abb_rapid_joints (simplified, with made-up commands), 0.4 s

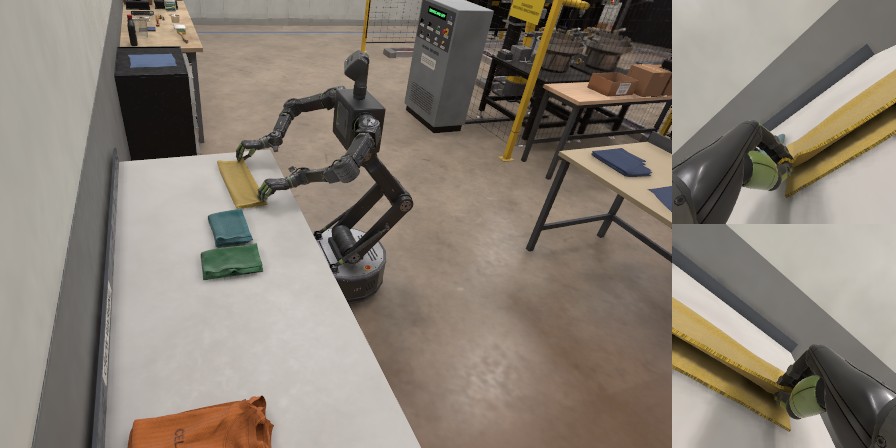R joints 57 44 -86 103 -18 -56 95, 598 -152 854, 61 5 -79, 79 6 62, 0, tips 13 38 124, 21 49 125, 2 47 126, -13 47 122, -27 49 110. L joints 78 54 -116 113 -18 -67 115, 553 240 853, 61 5 -79, -79 -6 -61, 0, tips 15 -44 123, 20 -56 126, 4 -55 126, -12 -49 121, -28 -50 110. Torso joints 386. Base. Camera 871 2022 2001, -30 -76 -58, -95 31 8
T_ROB_R: MoveAbsJ [57.3,43.6,-85.6,103.4,-17.5,-55.9,94.6], v10, fine, tool0;
T_ROB_R: g_MoveTo 0.0;
T_ROB_R: Set_thumb [13.5,37.8,123.7];
T_ROB_R: Set_index [20.7,48.5,125.0];
T_ROB_R: Set_middle [2.2,47.1,125.7];
T_ROB_R: Set_ring [-12.8,46.7,121.9];
T_ROB_R: Set_little [-27.2,48.8,109.6];
T_ROB_L: MoveAbsJ [77.8,53.9,-115.9,113.5,-17.8,-66.9,115.5], v10, fine, tool0;
T_ROB_L: g_MoveTo 0.0;
T_ROB_L: Set_thumb [14.9,-43.6,123.1];
T_ROB_L: Set_index [20.2,-56.1,125.9];
T_ROB_L: Set_middle [3.9,-55.2,125.6];
T_ROB_L: Set_ring [-12.4,-48.7,121.5];
T_ROB_L: Set_little [-27.6,-50.4,109.6];
Set_torso [385.7];
Set_base [0.0,0.0,0.0];

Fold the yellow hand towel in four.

T_ROB_R: MoveAbsJ [57.1,44.0,-85.5,104.0,-17.6,-56.2,94.6], v10, fine, tool0;
T_ROB_R: Set_thumb [17.7,59.2,115.0];
T_ROB_R: Set_index [19.8,34.4,119.1];
T_ROB_R: Set_middle [4.5,40.5,121.7];
T_ROB_R: Set_little [-27.1,48.7,109.6];
T_ROB_L: MoveAbsJ [77.5,54.1,-115.9,114.0,-18.1,-67.4,115.4], v10, fine, tool0;
T_ROB_L: Set_thumb [18.0,-62.3,114.2];
T_ROB_L: Set_index [19.6,-41.4,119.9];
T_ROB_L: Set_middle [4.1,-49.0,122.8];
